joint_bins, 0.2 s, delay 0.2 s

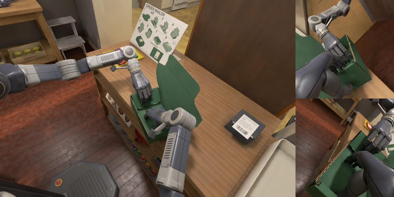R joints 36 66 -76 75 93 -73 -56, 520 -88 877, 1 1 -100, 6 100 1, 87, tips 15 -2 125, 21 98 125, 3 102 125, -13 99 122, -28 99 105. L joints 22 64 -55 49 102 -88 -86, 561 63 903, 0 -32 -95, 22 92 -31, 40, tips 15 -21 124, 21 -76 125, 4 -78 125, -12 -77 121, -28 -75 109. Torso joints 546. Base. Camera 262 -302 1485, 44 46 -77, 78 -62 7

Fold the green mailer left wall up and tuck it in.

128 128 128 128 128 128 128 246 128 128 128 128 128 128 128 126 128 128 128 128 128 128 128 133 129 117 140 124 137 133 78 128 125 127 128 131 128 128 130 128 128 128 128 128 129 128 128 128 128 128
